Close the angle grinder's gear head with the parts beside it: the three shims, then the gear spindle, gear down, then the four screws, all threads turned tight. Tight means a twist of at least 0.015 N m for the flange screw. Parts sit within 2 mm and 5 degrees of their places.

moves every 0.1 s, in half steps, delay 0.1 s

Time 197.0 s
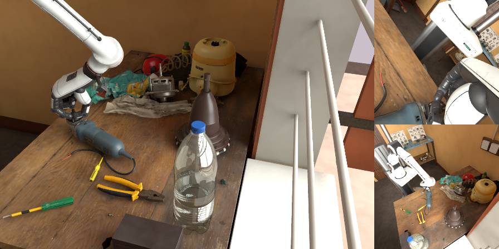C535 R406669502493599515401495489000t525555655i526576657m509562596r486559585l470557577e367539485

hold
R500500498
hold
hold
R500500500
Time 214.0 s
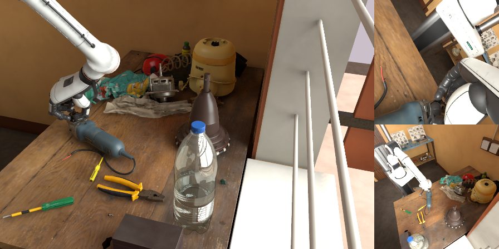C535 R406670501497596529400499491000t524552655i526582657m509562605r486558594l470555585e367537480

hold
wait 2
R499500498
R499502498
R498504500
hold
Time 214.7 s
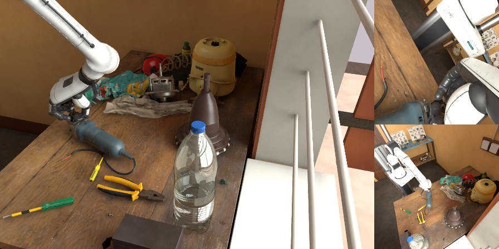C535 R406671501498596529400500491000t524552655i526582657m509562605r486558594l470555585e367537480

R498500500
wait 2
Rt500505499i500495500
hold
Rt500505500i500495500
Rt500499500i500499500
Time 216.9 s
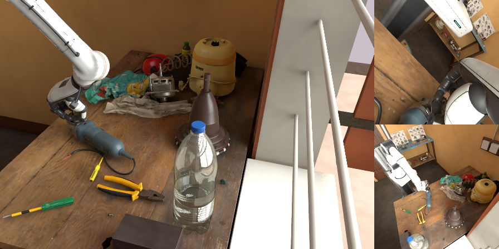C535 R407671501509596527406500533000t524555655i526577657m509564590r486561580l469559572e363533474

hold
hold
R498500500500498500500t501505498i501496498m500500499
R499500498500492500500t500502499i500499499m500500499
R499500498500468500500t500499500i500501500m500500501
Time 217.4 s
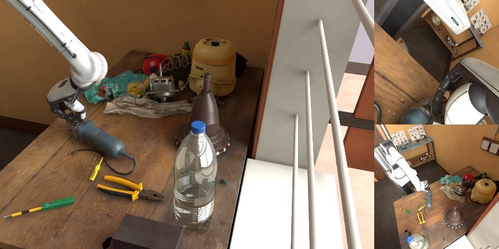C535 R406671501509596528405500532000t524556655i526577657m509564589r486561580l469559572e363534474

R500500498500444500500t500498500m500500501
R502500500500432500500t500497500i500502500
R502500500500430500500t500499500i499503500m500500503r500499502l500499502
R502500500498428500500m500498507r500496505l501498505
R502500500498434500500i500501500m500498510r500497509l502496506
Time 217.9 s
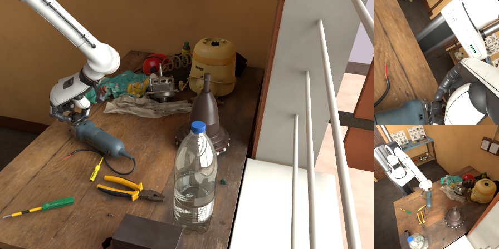C535 R406671501492595529404500472000t524553655i526580657m509563593r486559582l469558574e367539483

R502498500498460500500m500500506r500500506l501498507
R500498500498486500500m499502505r500500504
Rm499500503r500500503l500501504
Rm500500503r500500503l501500503
Rt500503500i500497500m500499504r500499504l501499503
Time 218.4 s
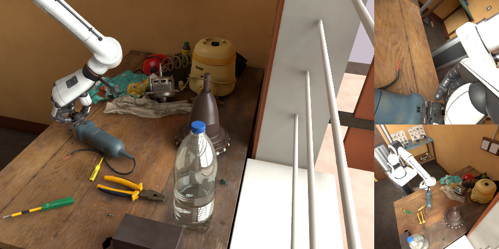C535 R406671501487596526411500455000t524554655i526580657m509562602r486558591l469556583e367539486

R498498500500502500500t500505500i500495500
R498498500500508500500i500495500
R496500499500532500500t500499500i500499499
R494500499500556500500t501501498i501497497m500500499r500501499l500501499
R497498497500568500500t501504497i501496497m500500495r500500496l501500496
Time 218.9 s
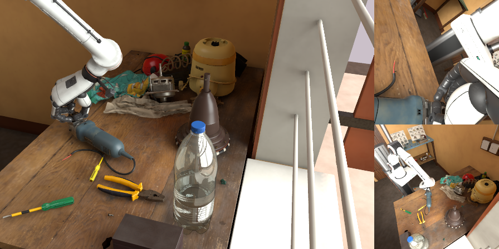C535 R406671501493596528403500477000t524556654i526577656m509562605r486557593l470555584e367539482

R497498497500570500500t501504498r500500496l501501496
R496498499502572499500m500500495r500500496l501501496
R496498499502566499500t501505498m500500496r500500496l501501496
R496498499502542500500i501495498m500500496r500501496
Rt501506497m500500496r500501496l500501497
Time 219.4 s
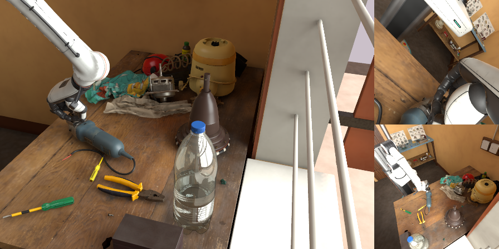C535 R406671501509596527406500535000t525556654i527577656m509562597r486557586l470557578e363534474

Rm500500496r499501496l500501497
R498498500500500498500t500504498i500497499m500500496r499501496l500501497
Rt500503499i500499500m500501497r499502498l500501498
Ri500498499m500501500l500501500
Rm500501502r500501501l500500501
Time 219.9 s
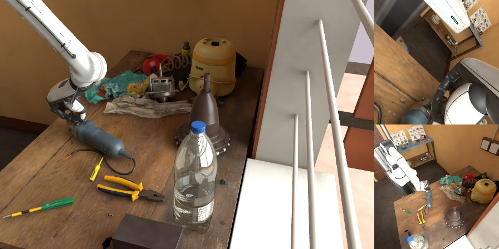C535 R407671501510596527406500535000t524556655i526577657m509563592r486559582l469559574e363533474

Rm500500503r500500502l501499502
R496498499
R496498501
hold
Rt500504498
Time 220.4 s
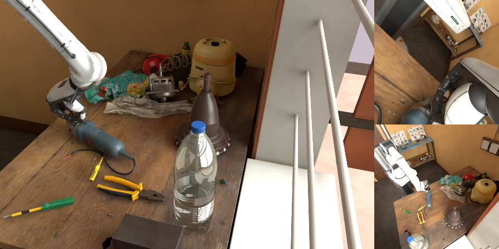C535 R406671501510596527406500535000t524555655i526577656m509563594r486560583l469558576e363533474

Rm500500499r500501499l500500499
Rt501505497i501497498m500501498r500501498l500501498
Rt500502498i500499499m500500499r500500499l500500499
R496500499500498500500t499500500i499500500m500500501r500499501l500500501
R499498498500482500500t500499500i500501500
R500498498500456500500t500498500i500502500
R502500500500438500500i500502500
R502500500500434500500t500499500i499502500m500500503r500499503l501498503
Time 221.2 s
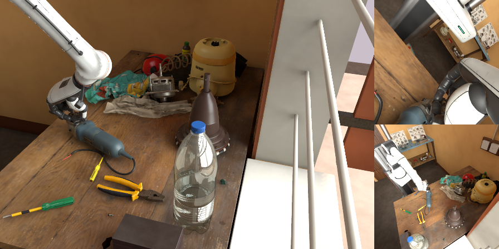C535 R406671501502595530400500507000t524553655i526578656m509563594r486559584l469558576e365536477

R502500499498432500500m500502505r500499507l501498504
R502500499498432501500m499502505l501498504
R502500500498448501500m500500503r500499506l501499504
R500500500498474500500m500500503r500500503
Rm500500503r500500502l500500503
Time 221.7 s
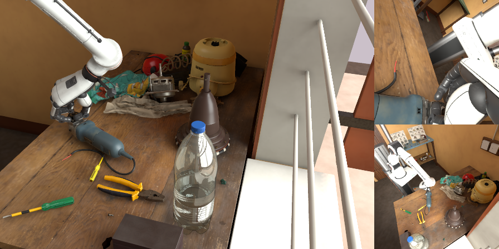C535 R406671501488595527409500459000t524553655i526580657m509563600r486557593l470555583e368539485

Rm499500503r500500501
hold
Rm500499502
Rt500503500i500497500m500499503
R498498500500502500500t500505500i501495500
R498498500500508500500
R498500500500530500500t500500499i501498500
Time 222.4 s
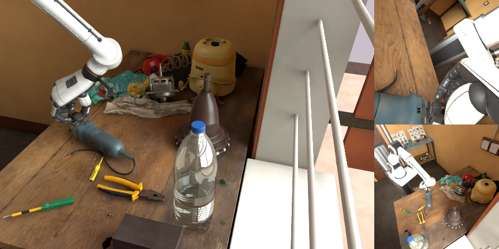C535 R406671501488596527408500460000t525556655i526578657m509562605r486557594l469555584e367539485

R496500499500554500500t500501498i500498498m500500499r500500499l501500499
R497500497500566500500t500504497i500496497m500500496r500500496l501501497
R494498499502566499500t501506497i500495497m500500495l501501496
R494496499502568499500t501506498m500500495r500500496l501501496
R494496499502564499500m500500496r500500496l501501496
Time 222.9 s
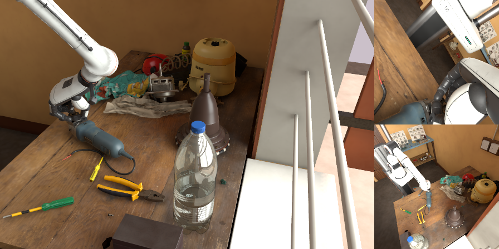C535 R406672501503596528401500512000t524556654i526577656m509562601r486557590l470556581e365535476

R496498499502540500500m500500496r500500496
Rm500500496r500501496l500501497
Rm500500496r500501496l500501497
Rt501504498i501497498m500500496r499501496l500501497
Rt501502499i501498499
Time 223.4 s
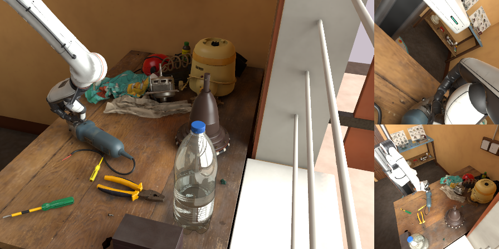C535 R406671501510596527407499536000t524556655i526577657m509562594r486558583l470558575e363533473

R496498499t500501500i500499500m500500501r500500501l500500501
R496498499500492498500t500499500i500501500m500500503r501500503
R499498498500468498500t500499500
R500498498500446500500t500498500i499503500r500500501
R502500500500434502500m500500501l501499501
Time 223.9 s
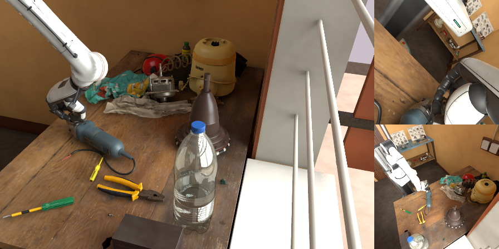C535 R406671501506595529402500520000t524554655i527578657m509562595r487558585l469558576e365535476

R504500501498430500500m500500503r499499503l500499502
R504500501498430500500m500498505l499500504
R502500500498436500500m500498506r500500503l500500504
R502500500498460500500m500499505r500500503l500500504
Rr500500503
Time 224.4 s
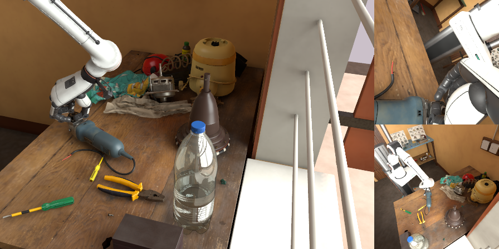C535 R406671501488595528408500460000t524553655i526580657m509560601r486557588l469557580e367539485

Rm500501502r500500503l500500502
Rm499501502r500500503
Rr500500503l501499501
Rt500503500i500497500m500501502l501498502
R499498498500502500500t501505500i501495500
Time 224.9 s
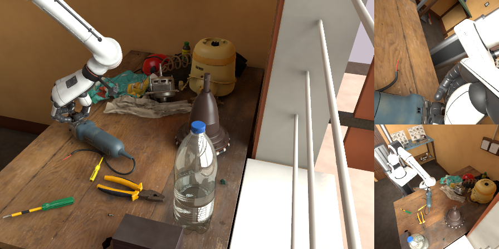C535 R406671501488596527409500458000t524553655i526581657m509561604r486557593l469556583e367539486

R497498497500508500500t500505500i501494500
R497500497500530500500t500500499i500499499
R496500499500554500500t500502498i500498498m500500499r500500499l500500499
R496498499500566500500t501504497i501496497m500500496r500500496l501501496
R494498499500570500500t501506497i501495497m500499495
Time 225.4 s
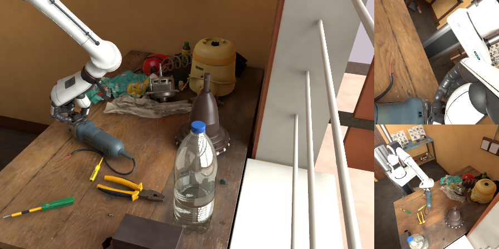C535 R406672501495596528401500486000t524556655i526577657m509562604r486557593l470555584e367538480

R494498499502572499500m500500495r500500496l501501496
R496496499502564499500m500500495r500500496l501501496
R496496499502538499500m500500496r500500496
R496496499502514499500m500500496r500501496l500501497
Rm500500496r500501496l500501497
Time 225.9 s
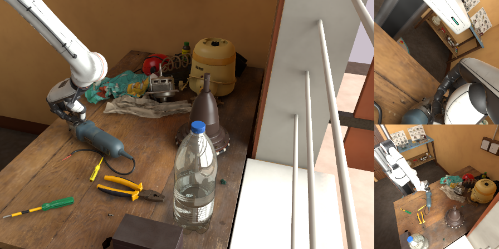C535 R406671501511596527407500536000t524556655i526577657m509561596r486557586l470557577e363533473

R498498500m500500496r499501496l500501497
R498498500500498500500t501505497i501496498
Rt500502499i500499499m500500501r500500501l500500501
R499498498500492500500t500499500i500501500m500500503r501500503
R499498498500468500500t500498500i500502500
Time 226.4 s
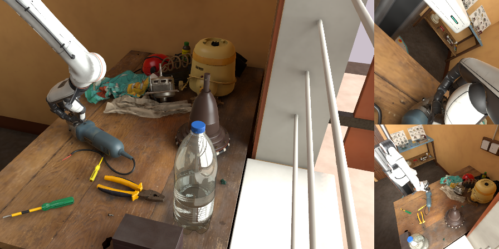C535 R406671501510596527407500536000t524555655i526577656m510561593r486558583l469558575e363533474

R500498498500444500500i500502500r500500501
R502500500500432500500m500500503r499499503l501498503
R502500500500430500500m499502505r499501505l501497504
R502500500498430501500m499501506r499501505l501498504
R502500500498436501500m500501505r500501504l500499503
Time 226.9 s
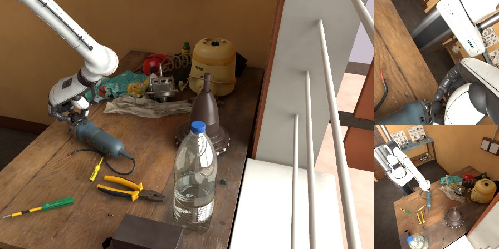C535 R406671501495595530402500481000t524554655i526580656m509562599r486558589l470555579e367538482

R502500500498460500500m500500503r500500503l500500503
R500500500m500500503r500500503
R498500500498498500500r500499502l500500502
Rm500500502l500500502
Rt500503500i500498500m500500502
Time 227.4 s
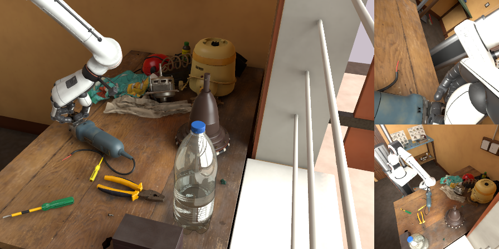C535 R406671501487596526410500457000t524553655i526580657m509562604r486557593l470555584e368540486

R499498498500502500500t500505500i500495500
R499498498500508500500t500505500
R496498499500532500500t500500499i500500499
R494500499500556500500t501502498i501498498m500500499r500500499l501501499
R494500499500568498500t501504497i501496497m500499495r500500496l501501496
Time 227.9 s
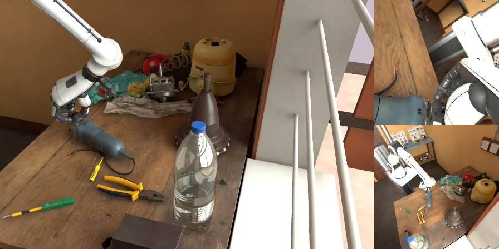C535 R406671501492596527404499474000t524556655i526578656m509562605r486557594l469555585e367539482

R496498499502570499500t501506497i500495498
R494498499502572499500m500500495r500500496l501501496
R494496499502566500500i501495498m500500495r500500496l501501496
R496496499502540500500r500500496
Rm500500496r500501496l500501497
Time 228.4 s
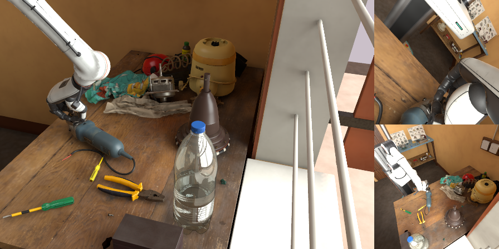C535 R406671501510596527406500535000t524556655i526577657m509561597r486557587l470557578e363533474

R498498500m500500496r500501496l500501497
hold
Rt501505498i501497498m500500498r500500498l500500498
Rt500502499i500499499m500500501r500500501l500500501
R499498498500492500500t500499500i500501500m500500502r500500502
